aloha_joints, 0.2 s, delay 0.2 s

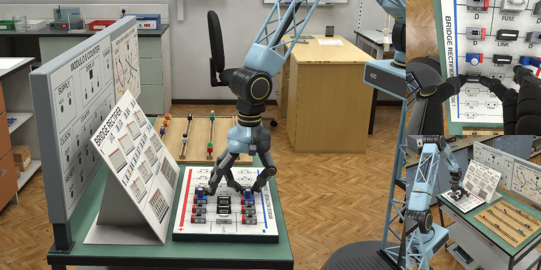R joints -24 49 -5 97 7 33 30, 717 240 57, 1 0 -100, 96 -28 1, 28, tips 0 -28 175, 30 95 177, 0 24 176, -30 95 177. Torso joints 620. Camera 1096 1321 630, -22 -91 -35, -97 23 -1
[-0.414, 0.861, -0.089, 1.697, 0.126, 0.579, 0.531, 0.19, 0.000, -0.028, 0.175, 0.030, 0.095, 0.177, 0.000, 0.024, 0.176, -0.030, 0.095, 0.177, 0.620]

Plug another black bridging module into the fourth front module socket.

[-0.412, 0.876, -0.088, 1.693, 0.126, 0.567, 0.530, 0.09, 0.000, 0.008, 0.158, 0.030, 0.095, 0.177, 0.000, -0.027, 0.146, -0.030, 0.094, 0.177, 0.619]
